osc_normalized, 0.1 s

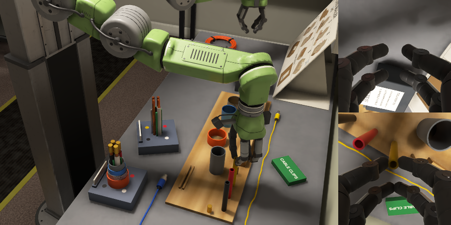R 620 -46 914, 0 0 -100, -71 70 0, 9, tips 18 -13 147, 18 11 147, -18 5 146, -18 -7 146. L 354 575 957, 0 -1 -100, 82 58 0, 15, tips 18 16 147, 18 -15 147, -18 -15 147, -18 15 147. Base. Camera 872 -772 1626, -44 66 -61, 83 55 0

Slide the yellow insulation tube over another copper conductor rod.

[-0.001, 0.000, 0.034, 0.000, 0.000, 0.000, 1.00, 0.000, 0.000, 0.000, 0.000, 0.000, 0.000, 0.000, 0.000, 0.000, 0.000, 0.000, 0.000, 0.000, 0.000, 0.000, 0.000, 0.000, 0.000, 0.76, 0.000, 0.000, 0.000, 0.000, 0.000, 0.000, 0.000, 0.000, 0.000, 0.000, 0.000, 0.000, 0.000, 0.000, 0.000]
